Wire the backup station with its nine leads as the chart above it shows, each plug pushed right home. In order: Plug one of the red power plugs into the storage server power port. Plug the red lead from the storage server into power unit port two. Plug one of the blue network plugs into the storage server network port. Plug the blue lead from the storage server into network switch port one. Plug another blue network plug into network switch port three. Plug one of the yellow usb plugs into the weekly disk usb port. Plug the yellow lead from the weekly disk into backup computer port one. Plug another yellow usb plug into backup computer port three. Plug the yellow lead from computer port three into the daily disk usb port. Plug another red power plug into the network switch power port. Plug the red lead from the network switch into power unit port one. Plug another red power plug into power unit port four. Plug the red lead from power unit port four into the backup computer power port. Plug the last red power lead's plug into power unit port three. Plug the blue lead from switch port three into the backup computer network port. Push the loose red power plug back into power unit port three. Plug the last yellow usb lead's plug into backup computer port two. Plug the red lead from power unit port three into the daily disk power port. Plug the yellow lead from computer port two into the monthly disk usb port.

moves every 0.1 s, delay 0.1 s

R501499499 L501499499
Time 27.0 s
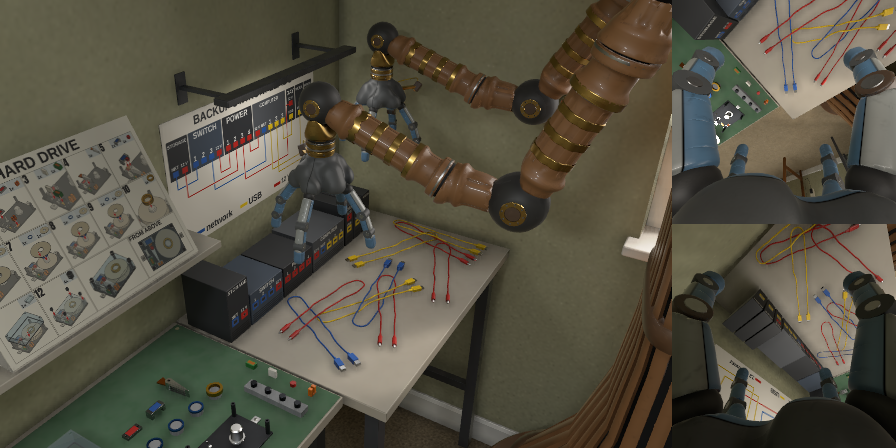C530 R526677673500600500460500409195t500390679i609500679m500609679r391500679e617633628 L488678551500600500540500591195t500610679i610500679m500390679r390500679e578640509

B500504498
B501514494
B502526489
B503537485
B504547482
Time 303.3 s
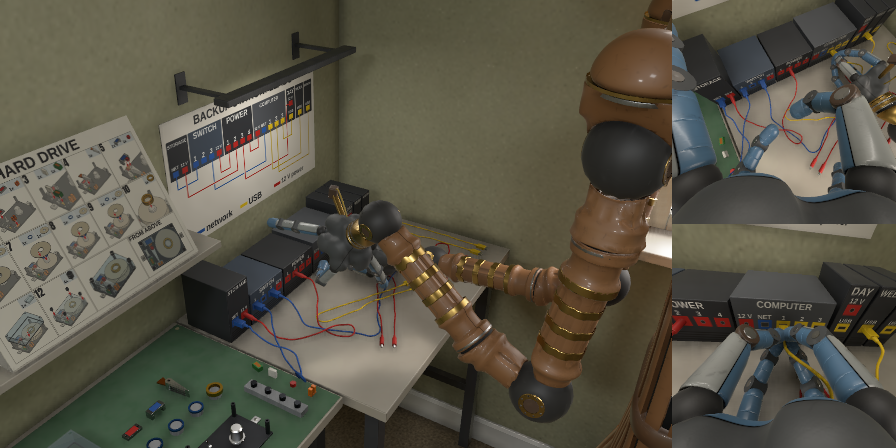C530 R501743640420519557554563556001t500490677i510499678m500510679r490499678e640705542 L490702564463567565537447576030t500525663i646500658m500475663r354500657e586710464

R494501505
R494501505
R494500505
R493500506
R501500500
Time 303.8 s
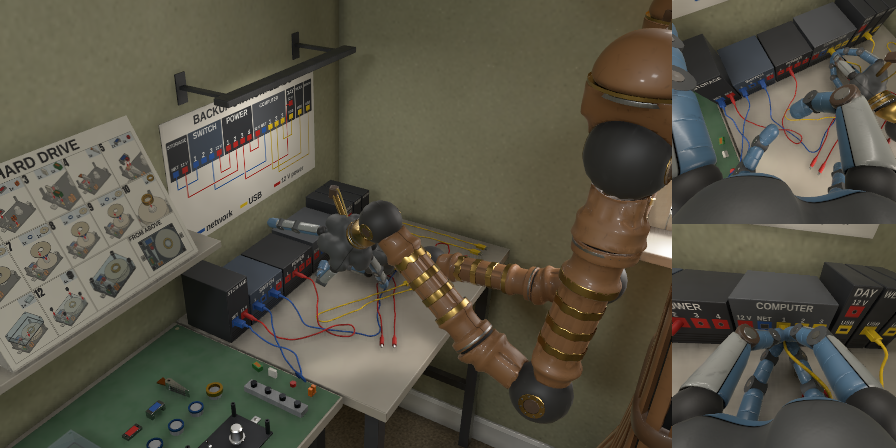C530 R499743641420519557554563556001t500491677i510500678m500511679r490499678e638705543 L490702564463567565537447576030t500525663i646500658m500475663r354500657e585710464

hold
hold
R500499501
hold
hold
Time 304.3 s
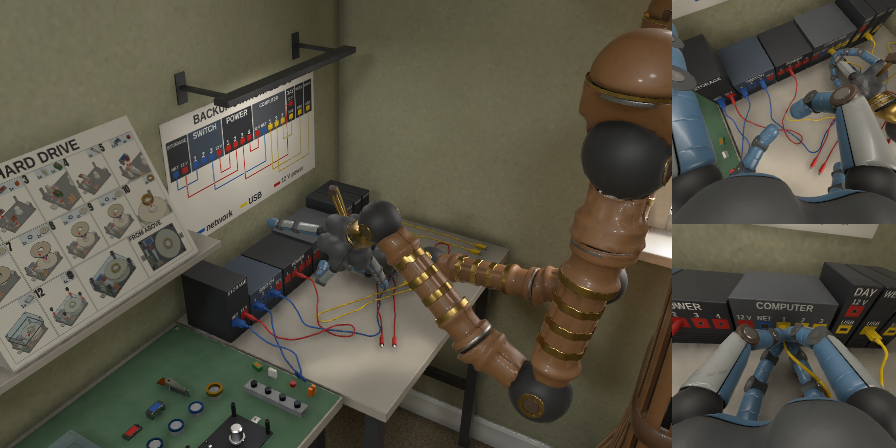C530 R499743641420518557554563556001t500490677i510499678m500511679r490499678e639705543 L490702564463567565537447576030t500525663i646500658m500475663r354500657e585710464

hold
hold
R501499500
hold
hold
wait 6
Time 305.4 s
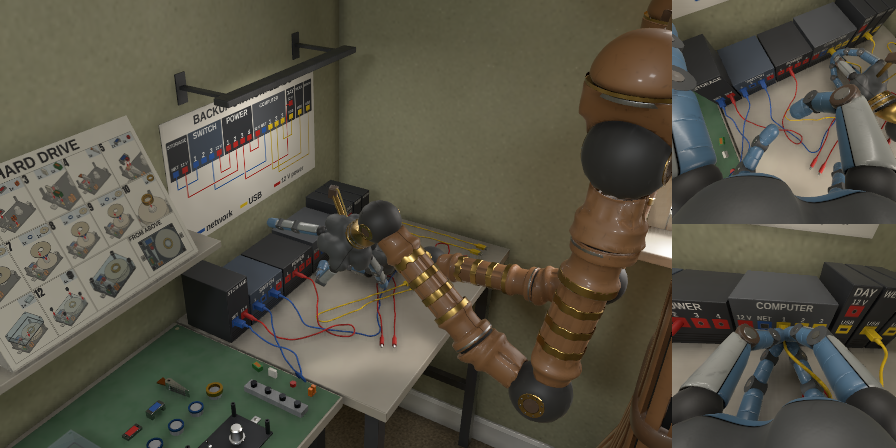C530 R499743641420518557554563556001t500490677i510499678m500511679r490499678e639705543 L490702564463567565537447576030t500525663i646500658m500475663r354500657e586710464

Rt500514491i476501483m500474482r525501483
Rt500506495i486501490m500485489r514501490
Rt500495499i502501497m500501496r498501497
Rt500488502i511501501m500510500r489501501
Rt500487503i512501501m500512501r487501501
Ri511500502m500512502
Rt500497501i504500501m500505501r495500501
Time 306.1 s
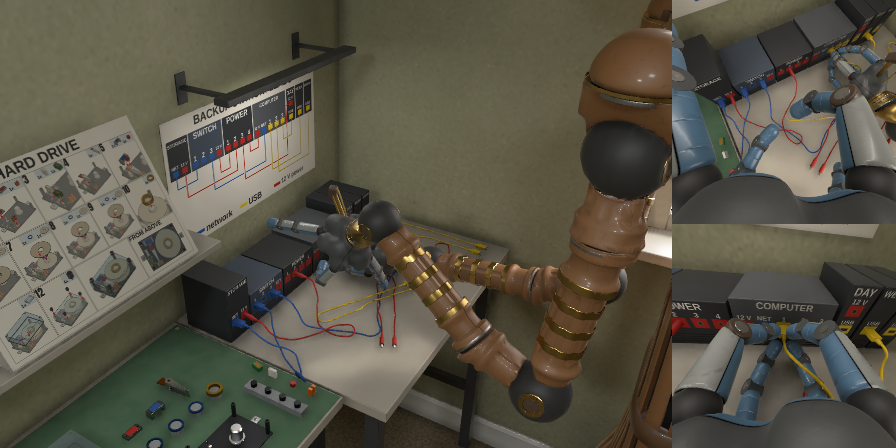C530 R499743641420518557554563556024t500478679i521500678m500521678r479500678e639705543 L490702564463567565537447576030t500525663i646500658m500475663r354500657e586710464

hold
Rt500501499m500499500r501500500
Rr501500500
R502499500t500501500
R504498499
R507498496
R511497493
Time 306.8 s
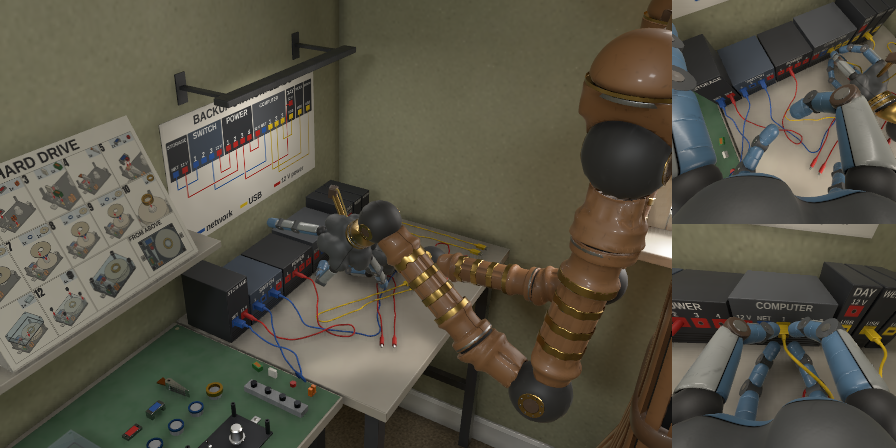C530 R500743641420518557554563556024t500478679i522500679m500522679r478500679e640705542 L490702564463567565537447576030t500525663i646500658m500475663r354500657e586710464

R514494489t500496500i504500500m500504500r496500500
R516492486499501500500t500490500i509500500m500509500r491500500
R516491484497501501500t500491500r491500500
R514488484493502503500m500507501
R511485485489504504500m500505501
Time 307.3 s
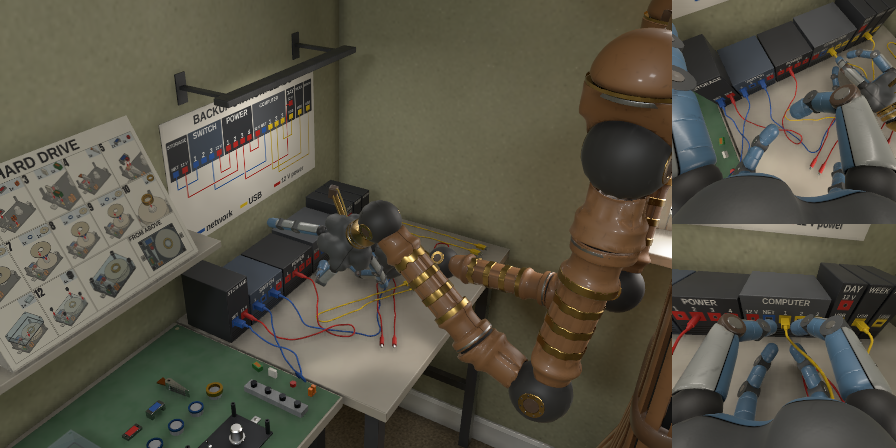C530 R508739633420520556553566553040t500470679i529500679m500529678r471500679e645702530 L490702564463567565537447576030t500525663i646500658m500475663r354500657e585710464

R507481487483506505500
R504478490479507507500m500501500
R502476492478507508500m500499500e462465461
R501474494478506506500e459462466
R503471497481505503500
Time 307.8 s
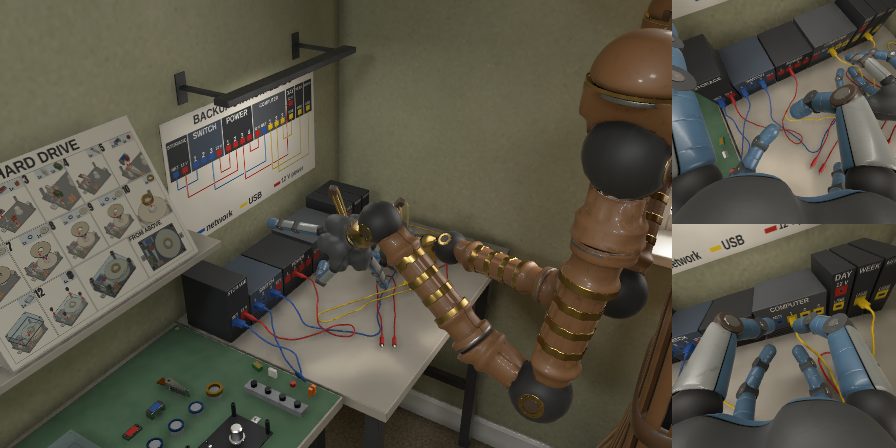C530 R510729627423531556548585520044t500469679i531500679m500532679r469500679e627684507 L490702564463567565537447576030t500525663i646500658m500475663r354500657e585710464

R506470500486504499500
R512470508493501494500e463466488
R521472518499497490500e483492504
R533478529503493488500e497514518
R541483537507491487500
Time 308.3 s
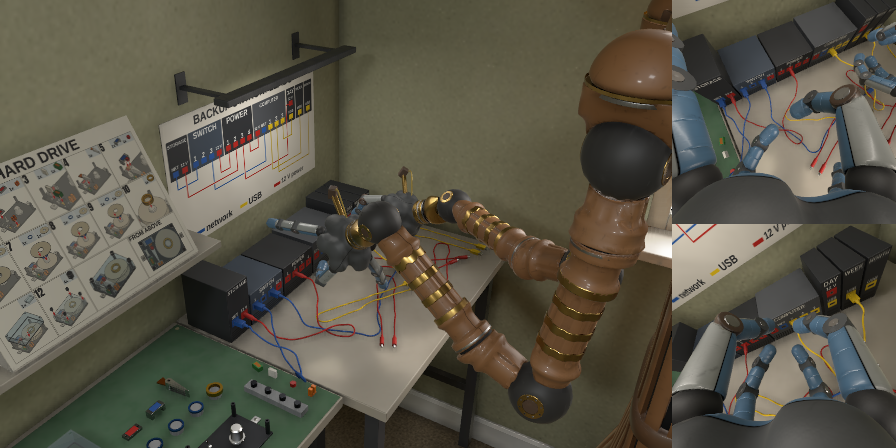C530 R517714631427547551557582505043t500469679i531500679m500531679r469500679e613673503 L490702564463567565537447576030t500525663i646500658m500475663r354500657e586710464

R546487541510489487500
R546490542510487487500
R542493538509488488500
R536496532508490490500
R526498523506493493500e526530539
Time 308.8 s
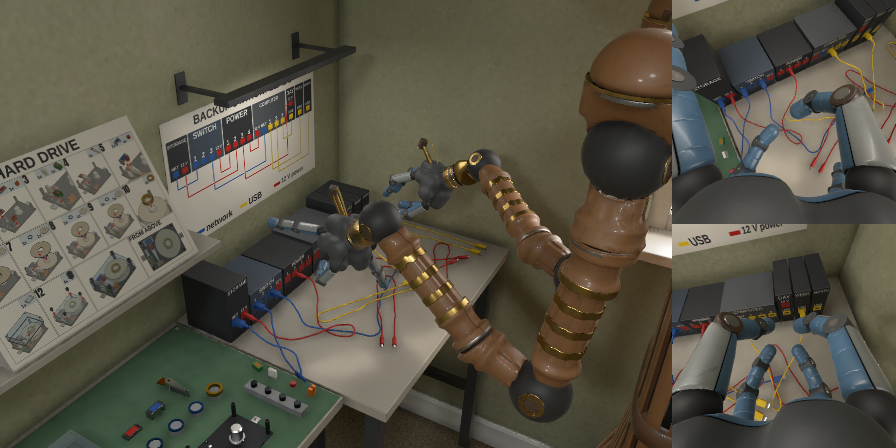C530 R541708652430556545571563531043t500469679i531500679m500531679r469500679e621693526 L490702564463567565537447576030t500525663i646500658m500475663r354500657e586710464

R517499514503495496500e528525532
R508499506e517513518
R503499502
R501499500501500500500
hold
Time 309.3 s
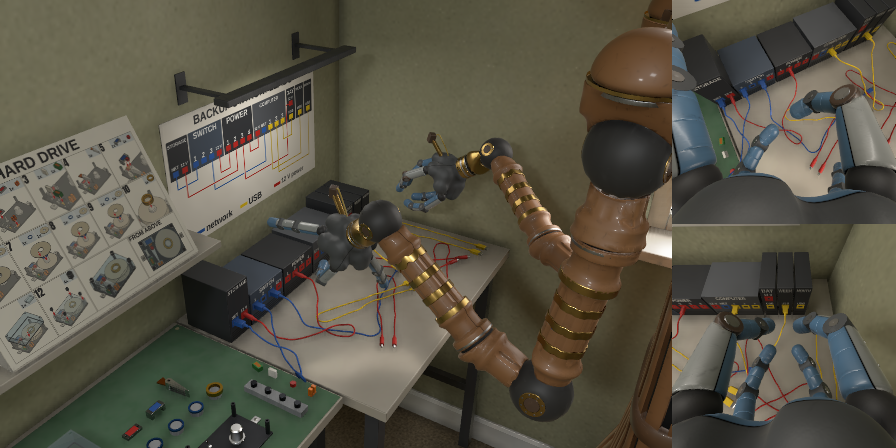C530 R547708657431558543572558538043t500469679i531500679m500531679r469500679e629699534 L490702564463567565537447576030t500525663i646500658m500475663r354500657e586710464

hold
R496503504500500501500e509507510 L504499501497503503500
R490506509501500502500e517512519 L506499503493507506500t500498499i498500502m500504498r501500502
R483509515502500504500e518513525 L508499506487512509500t500499500i500499500m500502500r499500500
R477512520503500506500e523515534 L510499508483517512500t500498499i499500501m500503498r501500501
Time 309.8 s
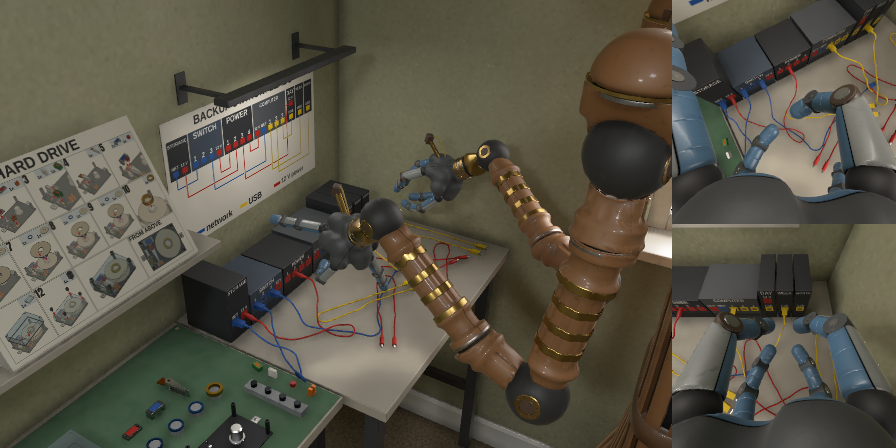C530 R543710660430556544571559539043t500469679i531500679m500531679r469500679e635703541 L491702565464570562546456577027t500524662i646500658m500476662r354500657e576708457

R475512522504500506500e529517542 L511498509481521514500t500500501i500500499m500500501r500501500
R476510521504500506500e528514544 L512498510479524515500i501500499r501500500
R480507518503500505500e523510539 L514499511478526515500i502500498r496500497
R486504513503500504500e522507536 L514500512477528514500i503500497
R492501507502500503500e519505528 L514502512476530513500i504500496r496500496
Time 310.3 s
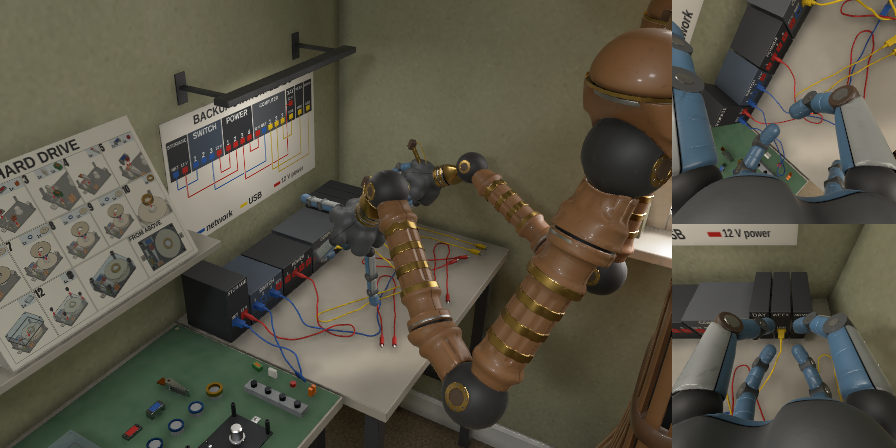C530 R530715671426547547566562542043t500469679i531500679m500531679r469500679e649710563 L498702570466582546583503556027t500524663i643500660m500477663r356500659e542693450

R497499502e510502515 L515506512475531512500r499500499
L515511512475532510500
R501500499500499501500 L515516513476534508500
L515520513476535506500e463463530
R502499500 L515522512476534504500e467463534
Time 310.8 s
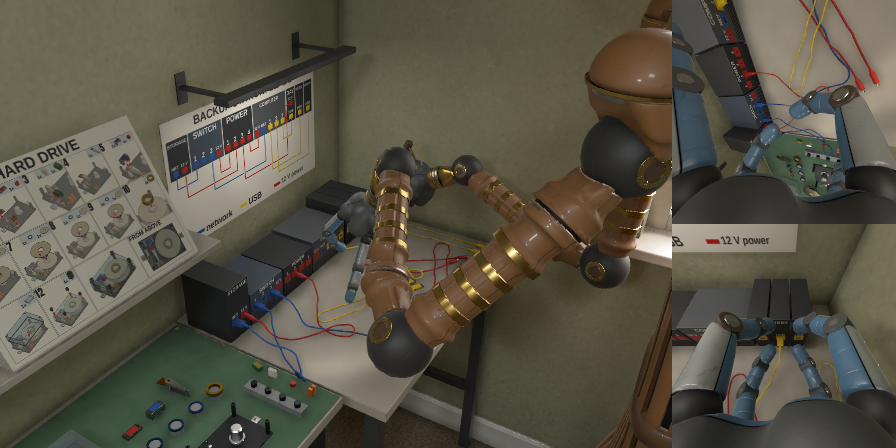C530 R528716673424545547564564543043t500469679i531500679m500531679r469500679e651711566 L506709577470592524593534486027t500524663i643500660m500477663r354500657e516671462

L516526513476533502500e476467542
L518530516475531500500
L520533517476525498500
L520536517479517496500
L518536515484511496500e510497548
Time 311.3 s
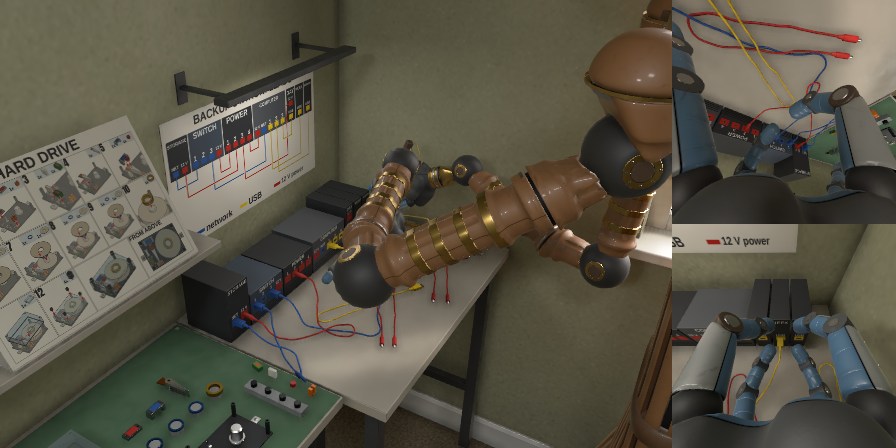C530 R528716673424545547564564543043t500469679i531500679m500531679r469500679e651710566 L515727584475597494566513426027t500524663i643500660m500477663r354500657e510659490

L515533511490505498500e512502535
L511528507495501499500e512507522
L507523503e509508511
L504517501
L502512500501500500500
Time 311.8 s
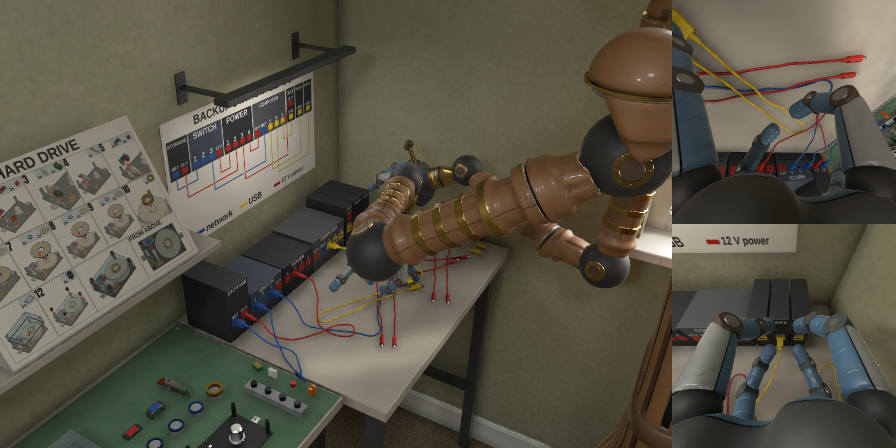C530 R528716673424545547564564543043t500469679i531500679m500531679r469500679e651710566 L521743589477596481561499421027t500524663i643500660m500477663r354500657e515661501

L501508499
L500504498i503500497
L499503496i503500497
L498502494i503500497
L497501490i503500497
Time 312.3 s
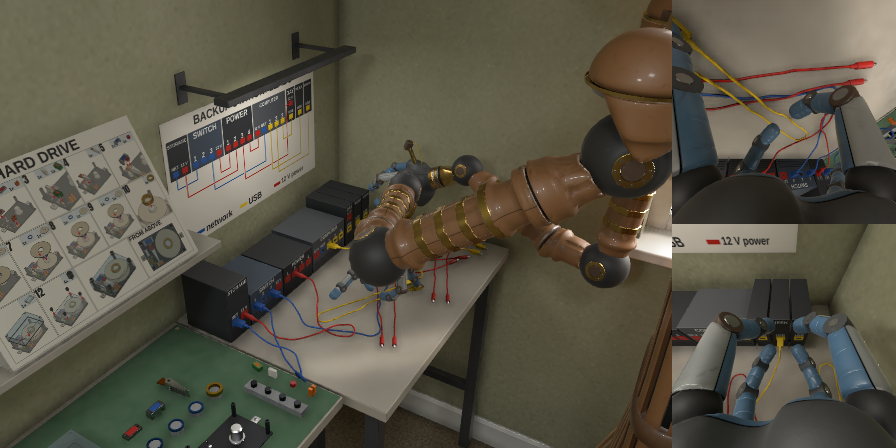C530 R528716673424545547564564543043t500469679i531500679m500531679r469500679e651710566 L521746588478596483561500421027t500524663i644500659m500477663r354500657e515663499

L495500487
L494500485i499501500
L493500485i499501500
L493500485
L494500485i499501500e496497491
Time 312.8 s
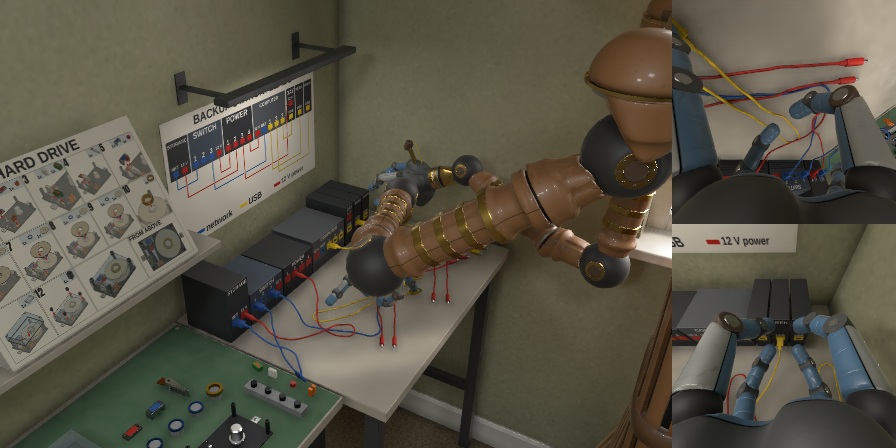C530 R528715673424545547564564543043t500469679i531500679m500531679r469500679e651710566 L518746582478596483561500421027t500524663i644500659m500477663r354500657e513664492

L495500486i499501500e496497493
L495500488i499501499e497498495
L497499491
L498496494i501501497
L499490496i506500493
